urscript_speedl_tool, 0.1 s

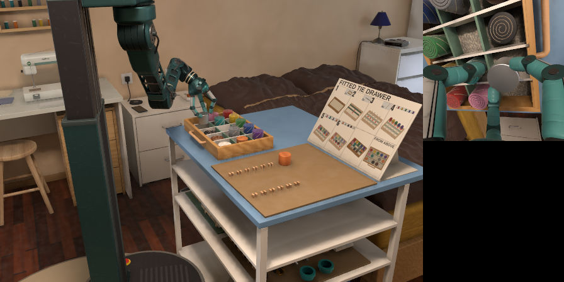R -42 607 1757, 29 95 -11, -89 31 34, 42, tips 0 -22 148, 29 17 151, -28 16 151. Base. Camera 724, -1 39 92, 100 3 0

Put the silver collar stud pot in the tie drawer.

speedl(in_tool([0.001, 0.003, 0.010, 0.00, 0.00, 0.00]), a=5)
rq_move(207)
set_thumb([0.000, 0.000, 0.000])
set_index([0.000, 0.000, 0.000])
set_middle([0.000, 0.000, 0.000])
set_base([0.000, 0.000, 0.00])
